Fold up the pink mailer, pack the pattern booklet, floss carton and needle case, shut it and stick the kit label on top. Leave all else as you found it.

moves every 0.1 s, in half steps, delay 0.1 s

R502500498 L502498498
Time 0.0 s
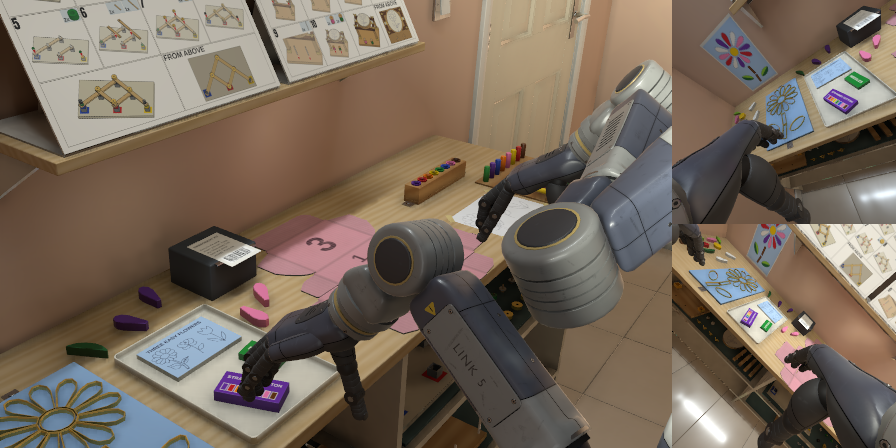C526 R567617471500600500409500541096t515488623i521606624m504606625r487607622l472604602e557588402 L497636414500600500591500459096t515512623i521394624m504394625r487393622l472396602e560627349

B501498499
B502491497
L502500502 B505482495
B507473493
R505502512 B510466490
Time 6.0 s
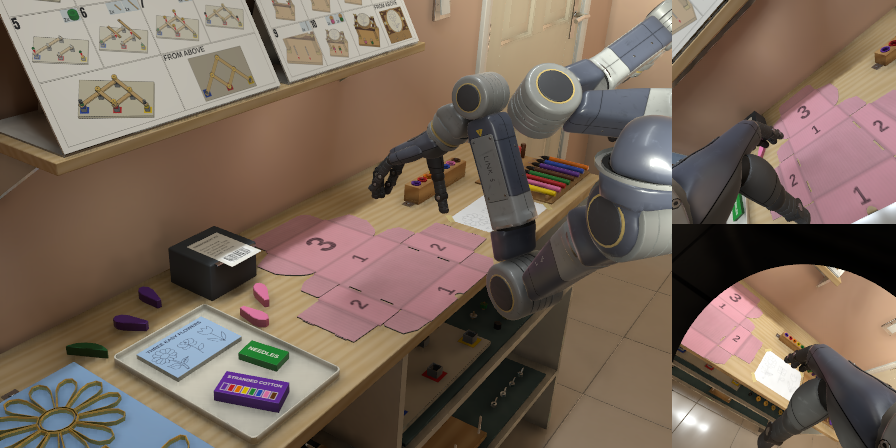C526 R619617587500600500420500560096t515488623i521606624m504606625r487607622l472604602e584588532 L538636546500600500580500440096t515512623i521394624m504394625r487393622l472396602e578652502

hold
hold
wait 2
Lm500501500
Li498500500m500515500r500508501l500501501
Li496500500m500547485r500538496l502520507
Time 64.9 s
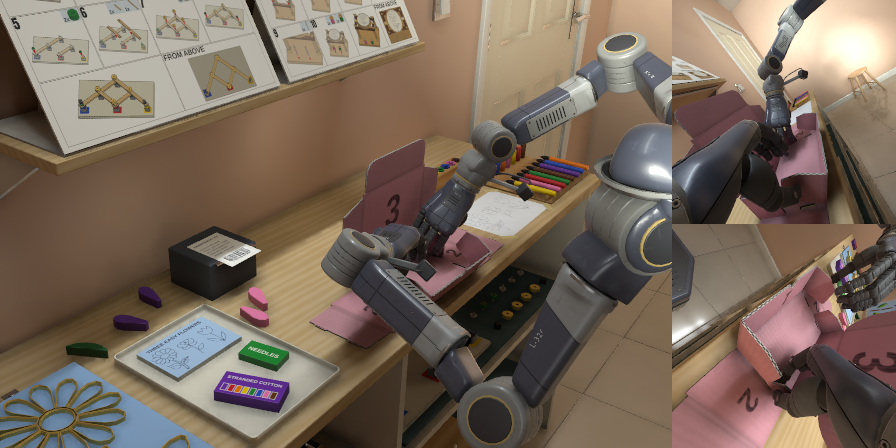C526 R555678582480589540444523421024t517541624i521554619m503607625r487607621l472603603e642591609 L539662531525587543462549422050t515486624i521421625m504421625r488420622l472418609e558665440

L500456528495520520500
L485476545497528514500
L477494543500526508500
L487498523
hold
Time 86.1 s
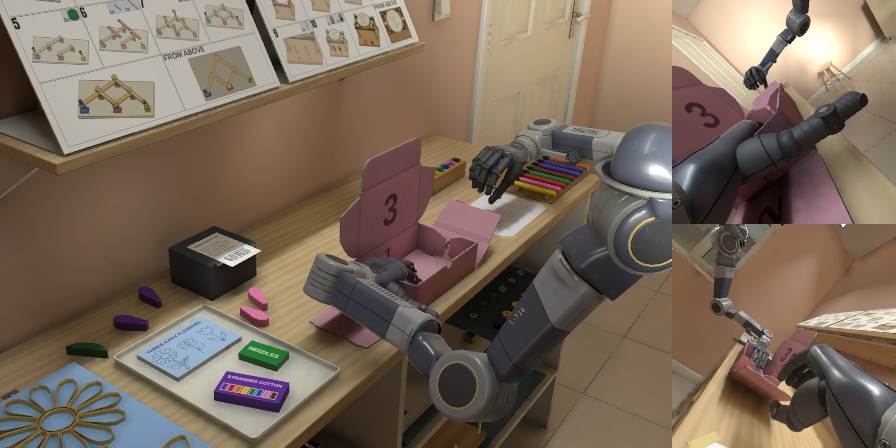C526 R585661609449570450456429445028t515526624i521568625m504570625r488570622l473572609e674637600 L533688543522590538441543432073t623476544i522390622m504386625r487389620l471395601e550661449

R500504500
R500506500i500501500
R500506498
R500506498
R500506500
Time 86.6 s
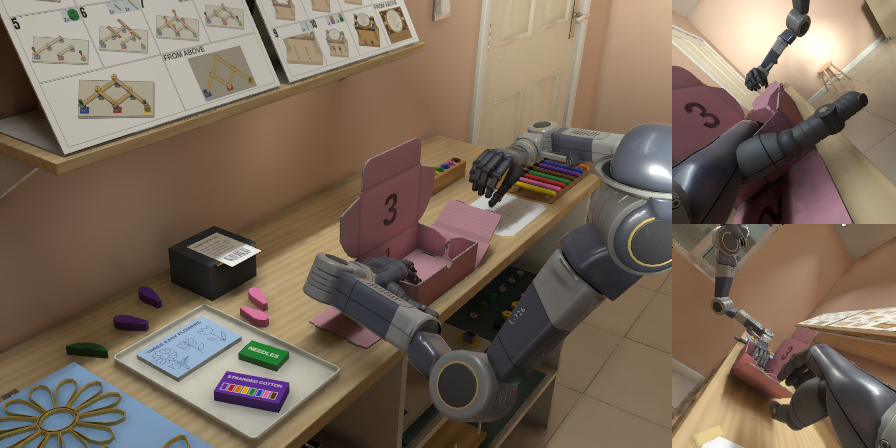C526 R585663610449570450456429445031t515524625i521569626m504570625r488570622l473572609e673638600 L533688543522590538441543432073t623476544i522390623m504386625r487389620l471395601e550661449

R500506500
R500504500
R500504500
R500504498
hold
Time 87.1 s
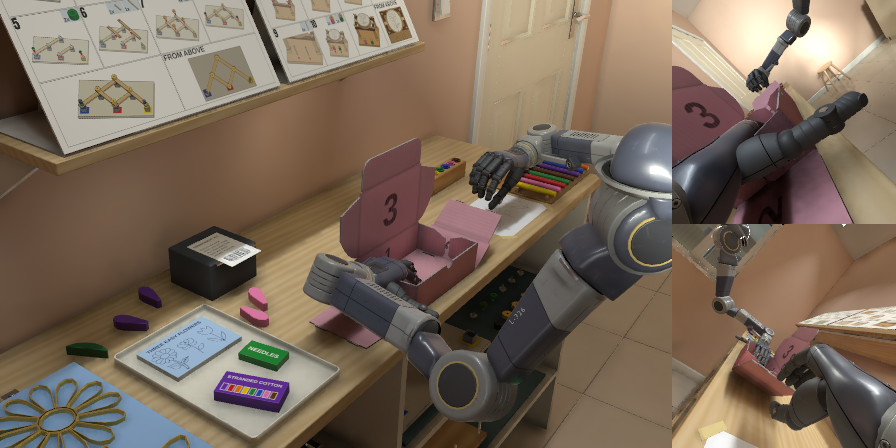C526 R585664610449570450456429445031t515524625i521569626m504570625r488570622l473572609e673638600 L533688543522590538441543432073t623476544i522390623m504386625r487389620l471395601e550661449

hold
R491520487
R479536475e490512493
R472532464500498500500e490512493
R468518458e492514494
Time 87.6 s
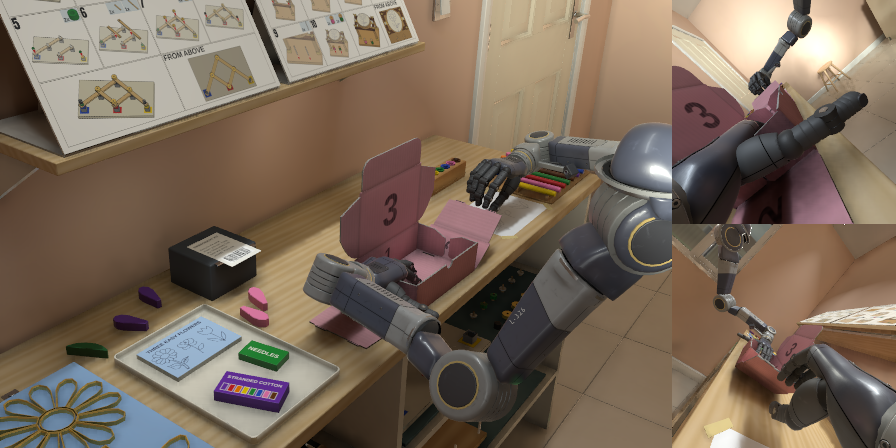C526 R582669606450570450456429445031t515524625i521569626m504570625r488570622l473572609e671641599 L533688543522590538441543432073t623476544i522390623m504386625r487389620l471395601e550661449

R467496454502496500500
R461484444502494500500
R452484433502494498500m500503502 Li500496498m501498498l496500500
R454482439m500501501e492502500 Li501493497m501496497
R463484448e492500502 Li501491496m501496496
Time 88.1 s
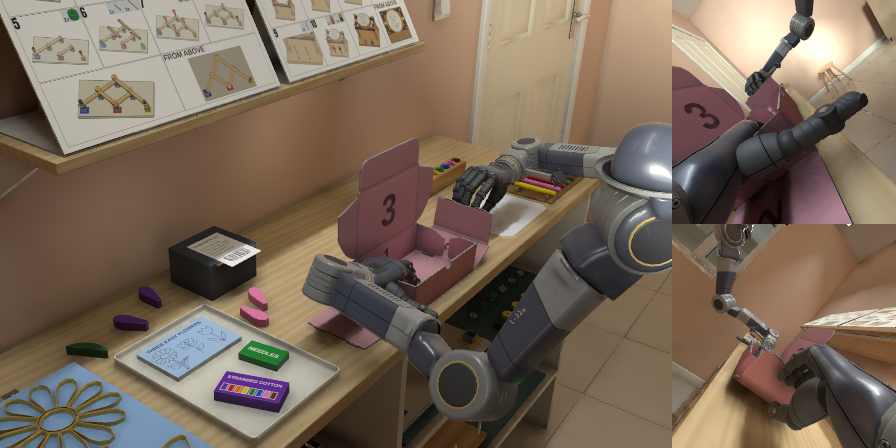C526 R572666593451570448458429444030t515524625i521569626m504569625r488570622l473572609e670643598 L532688543522590538442544432074t623476544i522389622m504385624r487389620l469396602e550661449

R469488456e490504499 Li501495498m500498499l499498499
R472494462e488506497 Li500501501m500501501
R476498467e488506497 Li499504502
R478502471m500499500e488506497 Li499505502
R481504475e490504497 Lm499502502
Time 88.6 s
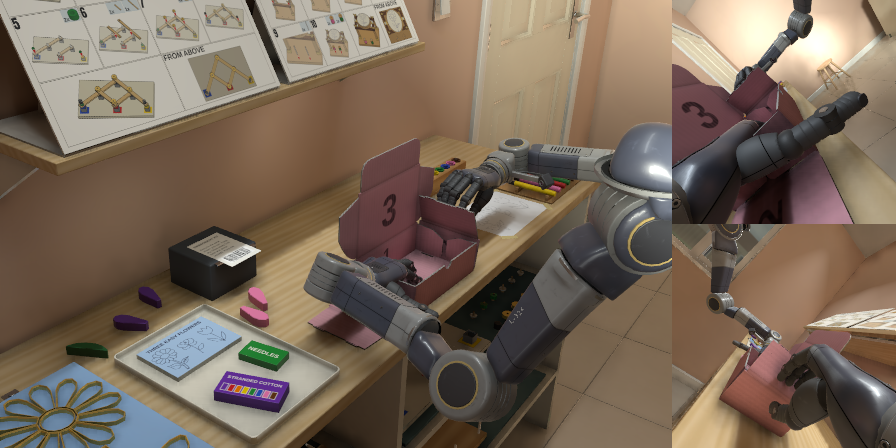C526 R564664583451570448458429443031t515524625i521569625m504570626r488570622l473572609e667644597 L532689543521590537441542431076t623476544i522386621m504383623r487389620l467395601e550661449

R483508477502500500500 Li500505502m499504502
R485510479506500496500i500502500 Li500506503m499505503
R487510481517502487500 Li500507503m499506502
R489510483525502479500i500505501 Li500507503
R491510487530502476500i500504501e494448534 Li500508503m500506500
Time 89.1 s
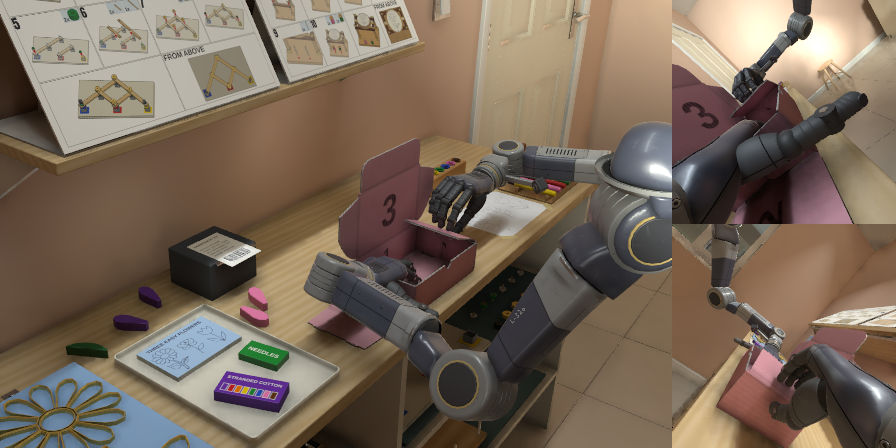C526 R560666578455577455453437438030t515524625i521568625m504569626r488570622l473572609e666641599 L533688543522590538442543431074t623476544i522389622m504385625r487389620l467394601e550660449

R493512490532502474500i500501501
R492514492532504474500i500499500m500501500
R492514492532504474500
R494514492532502474500m501500500
R494514492532502474500e459426524
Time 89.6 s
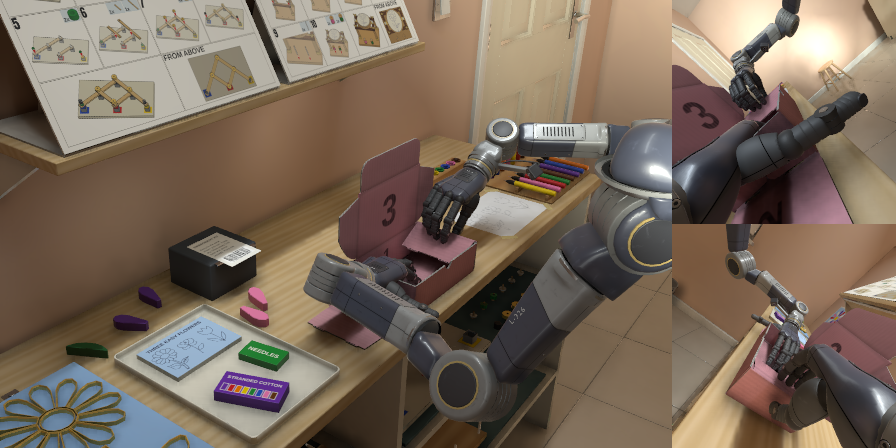C526 R559670577478596484439473425031t515524625i521570626m504570625r488570622l473572609e660624608 L533688544522590538442543431073t623476544i522389622m504387624r487389620l467394601e550661449

R494516494527502478500i500499500e457432517
R496518496521500481500
R498522498517500487500
R500524500513498491500
R502524498511496491500
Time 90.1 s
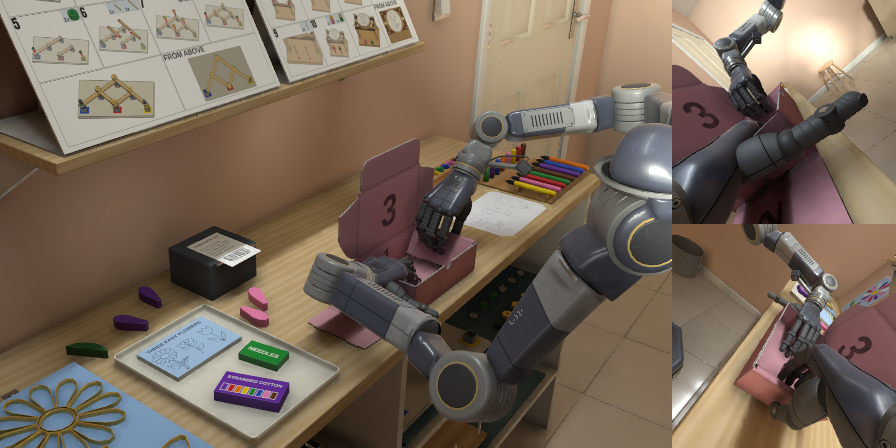C526 R558675576492600502437496423031t515524625i521570626m505570625r488570622l473572609e651613610 L533688544522590538442543431073t623476544i522389622m504387624r487389620l467394601e550661449

R500522498508498492500m499499500
R500514498506500496500
Ri500498499
hold
Rm500499500
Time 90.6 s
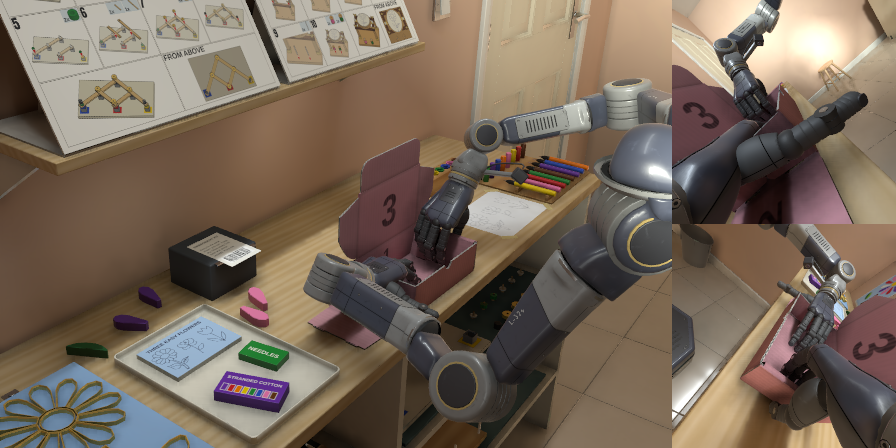C526 R559678576496600507438503422031t515524625i521570625m504570625r488570622l473572609e648612610 L533688544522590538442543431073t623476544i522389622m504387624r487389620l467394601e550661449

Rt500506500i500499500r500495500l500496500
R502500502i500501500m501500500r500494500l500495500
R504500504t500506499r500494500l500495500
R506502506500500498500t500505499r500499499l500495500
R506502506t500505500i500501500l500495500
R506502506t500503500l500495500
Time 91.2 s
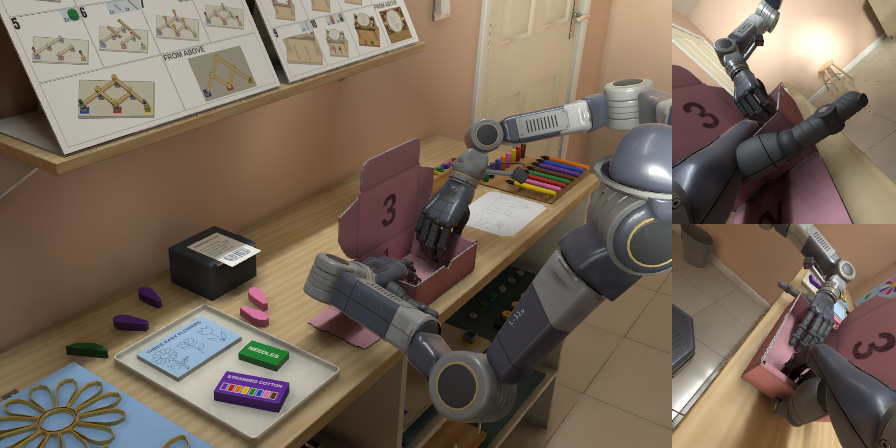C526 R559678577497600507438503422025t515531624i521572625m504571625r487569622l472566609e649612610 L533688543522590538442543431073t623476544i522389622m504387624r487389620l467394601e551661449

R508502508t500499500m500499500r500498499
Rt501512495i500491498m500495498r500497499l500504500
R506502506t503527488i499483496m500490497r500495499
R506502506t505536481i499477494m500487496r501493498
Rt504533483m500486496
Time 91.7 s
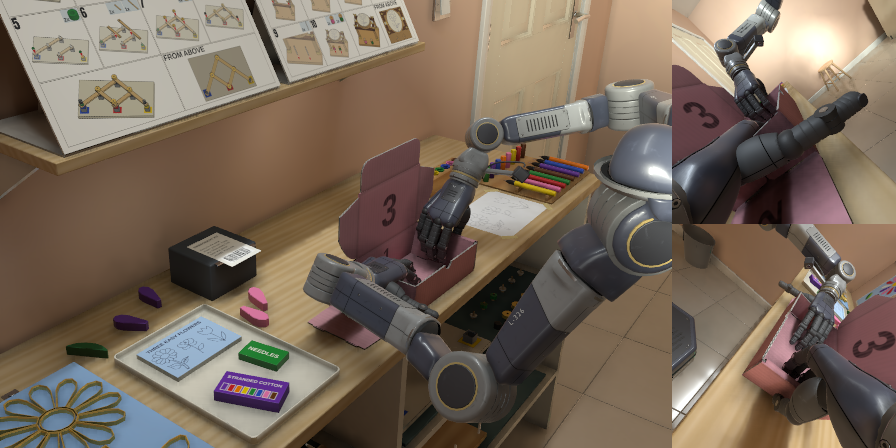C526 R560678577497600507438503421020t516537623i521572625m504572625r487570622l472567609e649612610 L532688543522590538442543431073t623476544i522389622m504387624r487389620l467394601e550661449

Ri500479494r501493498
Rt504528485i500482494m500490497r500494499l500497499
Rt504525486i499484494m500491497r500497500
R498496496t504526486i499483494
Rr500496499l500499500
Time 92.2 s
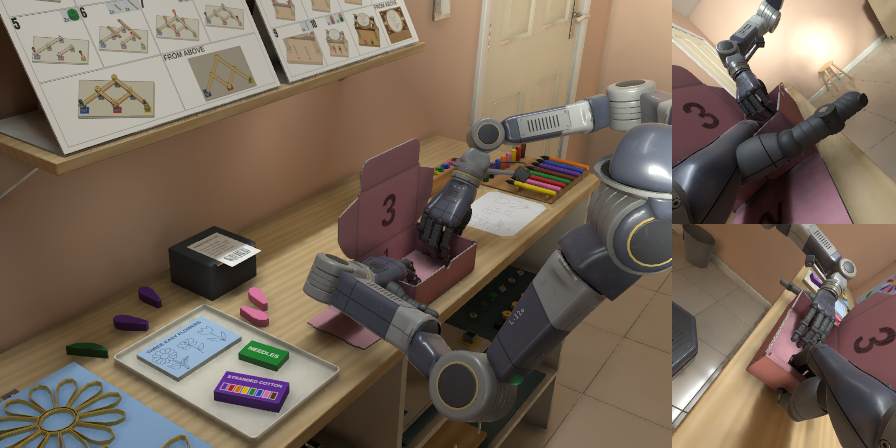C526 R561679578497600507438504422004t515545621i520563624m504564624r488564621l472565609e650612610 L532688543522590538442543431072t623476544i522390622m504388624r487389620l467394601e551661449

R498498496502500498500t504527485m501491497
R498502496508500494500
R496506496512500493500
R496510496513502491500e470474498
R498514496513502489500e466476496
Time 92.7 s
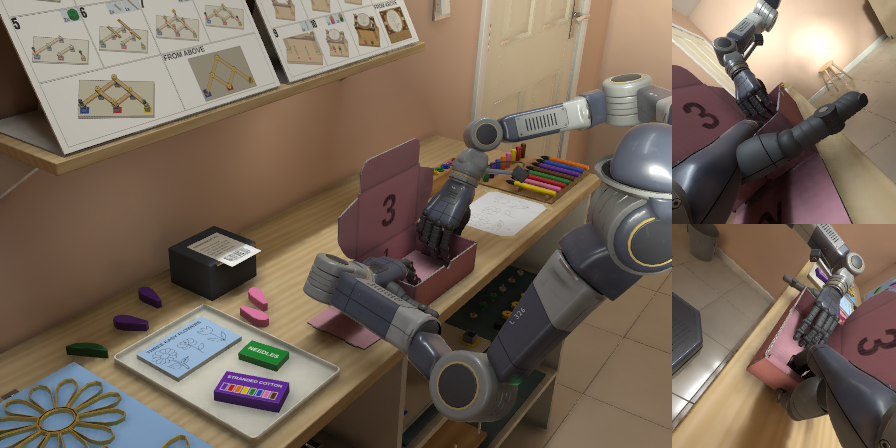C526 R560679578502599514438512423004t515544621i521563624m504563624r488563621l472565609e646608610 L533688543522590538442543431072t623476544i521390622m504388624r487389620l467394601e550661449

R498518496513502489500e464482494
R498522498513502489500e468482494
R500526498515500489500t505531482l500499500
R500528500513500489500
hold
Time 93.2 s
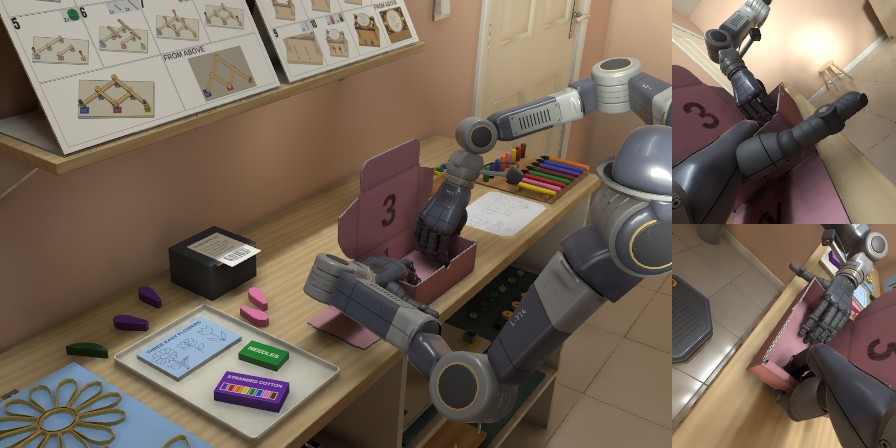C526 R560679578510596525439526425004t516542622i521561623m504562623r488562620l472564609e638601609 L533688543522590538442543431072t623476544i521390622m503388624r487389620l467394601e550661450

hold
R502520500494500502500t504526486i499488496m500494499l500499500
R500512498490500505500t501511496i500495499m500498500r500499500
R498506496488500507500t500499500i500501500m500501500r500501500l500501500
R496498496485498509500t500498500i500502500m500502500r500502500l500503500
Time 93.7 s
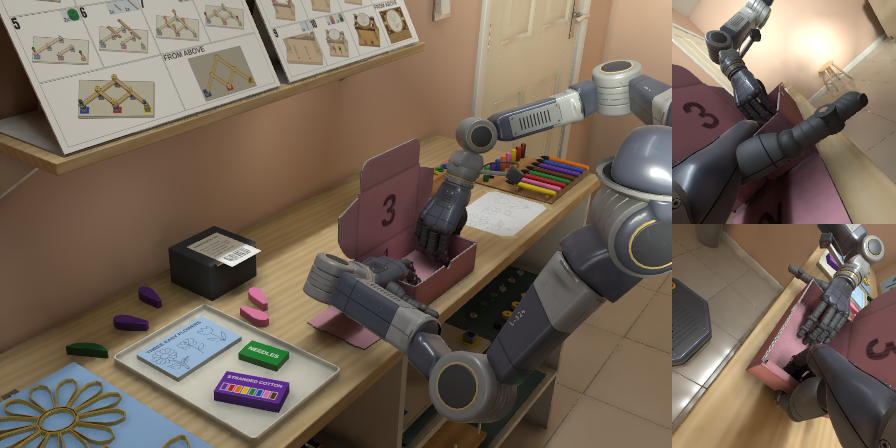C526 R560679578506598517438517423008t515539623i521561623m504562623r488562620l473564609e642605610 L532688543522590538442543431072t623476544i522390622m504388624r487389620l467394601e550661449

R496482496487498511500t500498499i500504500m500504500r500504500l500505500
R500464496489500509500t500499499i500505500m500505500r500505500l500505500
R502446498490500507500t500491500i500506501m500505501r500504501l500505500e522492503
R504438502488498507500t500488501i500504502m500503502r500504501e524490503
R509444513481500511500t500488502m500502502l500503500e536506504
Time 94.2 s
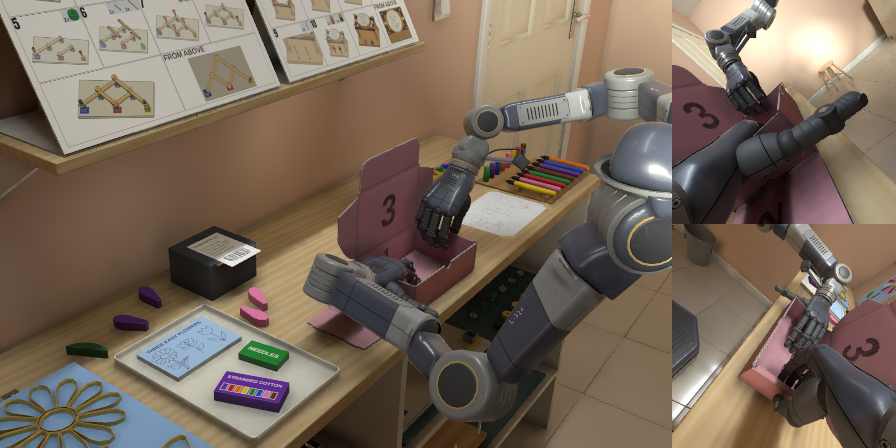C526 R560667577496600505438502421026t515527623i521568625m504568624r488568621l473571609e649606611 L532688543522590538442544431072t623476544i522390622m504388624r487389620l467394601e551660449

R517458525475500513500t500494501e546526503 Li500497499m501495500
R518484529475498513500t500499500r500501501 Li500496498m501494500
R515510525477498509500t500501500i500501500m500501500 Li500496498m501494500
R509522515486500503500 Lm501496500
R504524504 Li500498499m500501500
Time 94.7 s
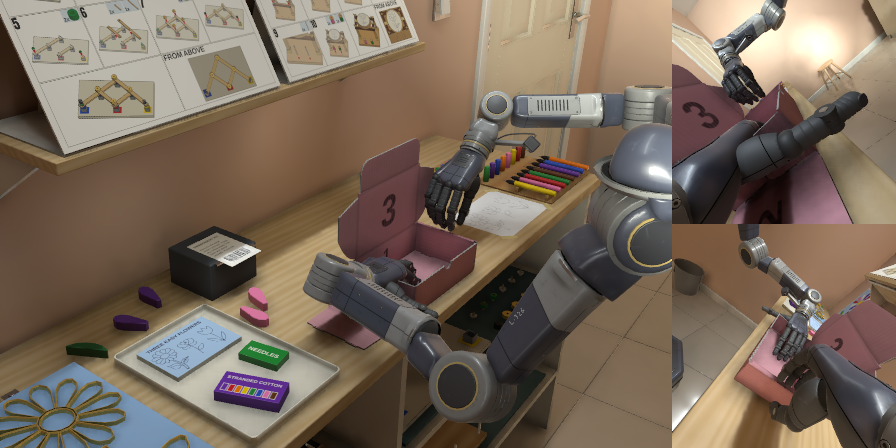C526 R563665583488598487439482423030t515524624i521569625m504569625r488569622l473572609e659616610 L532689543521590538442543431077t623476544i522387621m505381624r487389620l467394601e550661449

R500524498 Li500499500m499504500
R502530498
R502532500i500500501 Li501501500m499503500
Ri501501502 Li501503501m500504500
Li501504502m500505501
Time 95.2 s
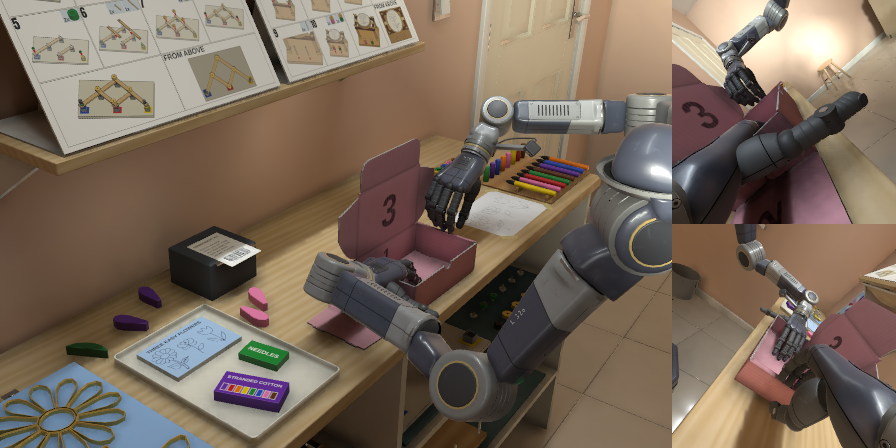C526 R563666582486598485439479423030t515524624i521569624m504569625r488569622l473572609e659618610 L532689543521590537442542431075t623476544i522387621m504384624r487389620l467394601e550660450

Rm499501501 Li501507503m500505501
Ri500501502 Lm500505502
L500502496i500508503
L494482492m500503502
Rm501500500 L491456483i499507503m500501502
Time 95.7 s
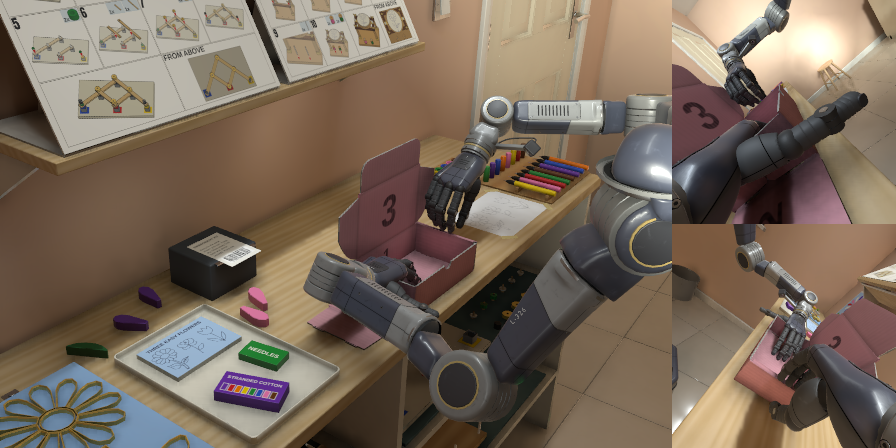C526 R563666583486598484439479423030t515524624i521569625m503569625r488569622l473572609e659618610 L532687542522590537442542431070t623476544i522393624m504389625r487389620l467394601e550660449

L493430476i499502501m500497500e485486481
Ri500501502m501501500 L492420467i500495498m500497499
L483418455500498502500i500493497m500498498
Ri500502502 L463428442498494502500m500499499
L440448428498490504500
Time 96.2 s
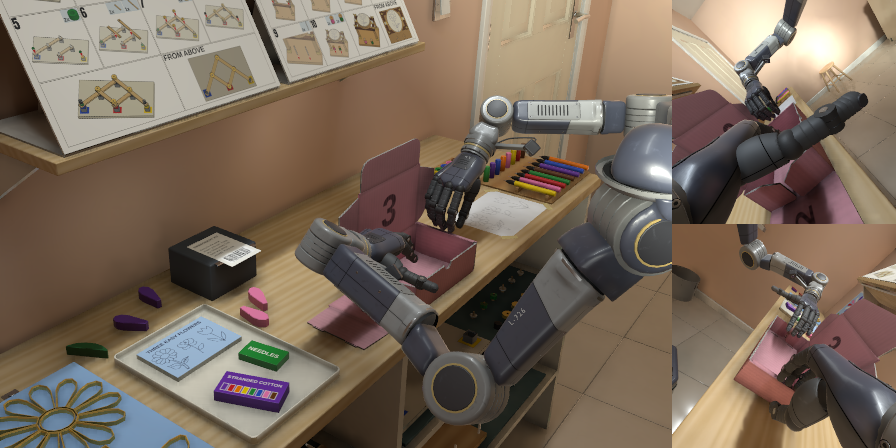C526 R563665582486598484439479423030t515524624i521568626m505570625r488569622l473572609e659618610 L527666531520591537443541429072t623476544i521393624m504386624r487389620l467394601e546656443

Rm499500500 L432466428498490504500e482474465
Ri501503501 L440476438496492504500
L458486457498494504500
L481494481
Ri500504501
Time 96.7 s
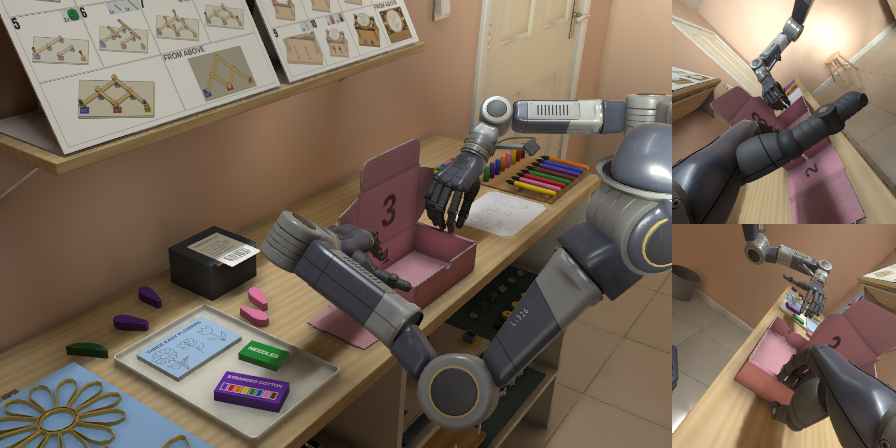C526 R563665583486598484439479423030t515524624i521568626m504570625r488569622l473572609e659618609 L514660517514592537447539425072t623476544i521392623m504385624r487389620l467394601e543652436

L500500502498500500500
hold
hold
Ri500503500
hold
Lt497506512m500505501
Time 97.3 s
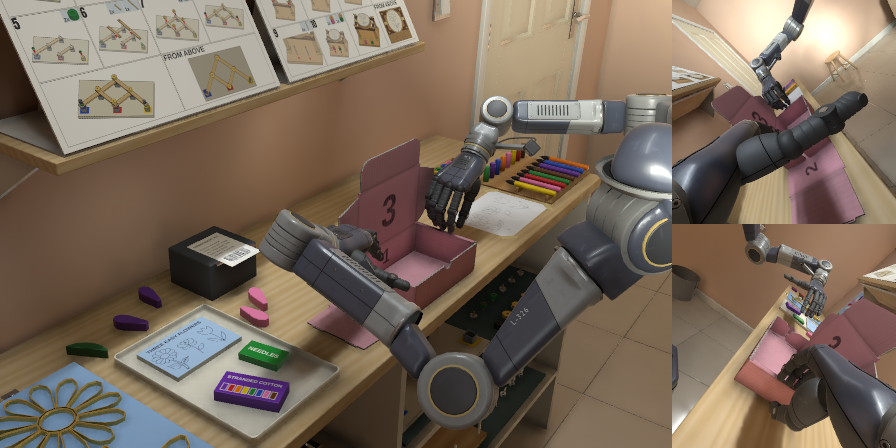C526 R563666582486598484439479423030t515524624i521569625m504570625r488569622l473572609e659618609 L514660518514592536447538424072t623476544i521392623m504385624r487389620l467394601e543652436

Lt483521539i498499499m500531499r500518502l500506503
Ri500503502 Lt459530559i496501500m501559481r501555490l503533507
Rm501500501 Lt430529561i494502500m502561455r502565464l509561490
Lt414517542m502538457r502548447l511558461
Ri500504502 Ll505533454
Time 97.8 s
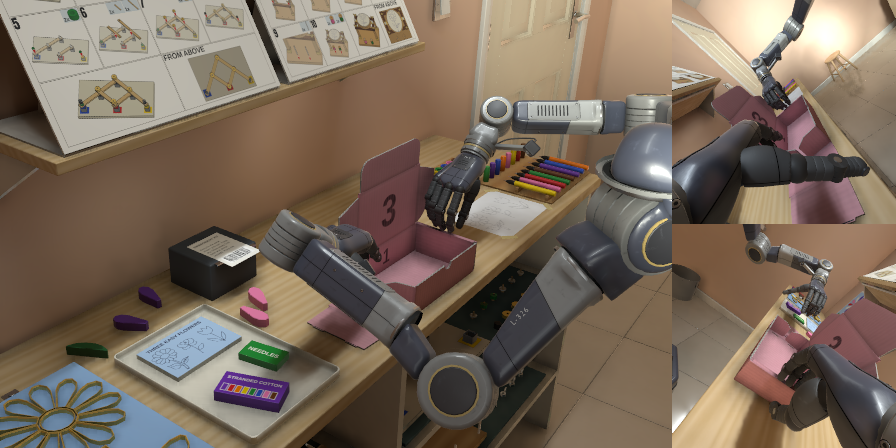C526 R563666582486598484439479423030t515524624i521569625m504569625r488569622l473572609e659618609 L514660518514592536447538424071t554512618i516397625m505454587r489457588l473455593e543652436

Rm500501501 Lr501503482
Li500496499m500501494r501501494l504498489
Lt492500500r500500496l502499496
R502530498 Lt494493502i500503501m500500496l501499498
R502520498 L498504498t495484501i500511501
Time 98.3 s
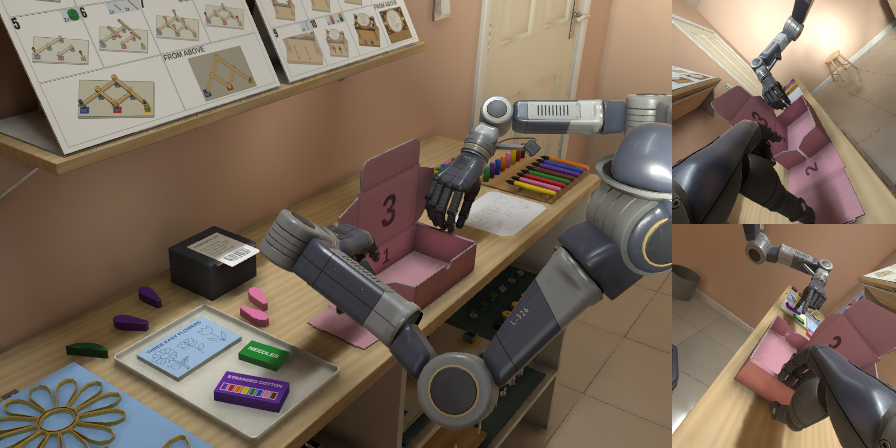C526 R563666583486598484439479423030t515524624i521569625m504569625r488569622l473572609e659618610 L514660518514592536447538424072t518513623i515395624m506457575r490460567l479461560e543652436

R500506496 L498508498t498489501
R498490494i500503502e490476505 L496512498498500502500t499490499i500511496
R495476490506500498500 L496514496t500493495i500511489
R484476473510500497500i500499499m500500499 L498514494498498502500t500489489i501514483
R471488454516500493500i500497498 L500516494498498502500t502487486i501508491
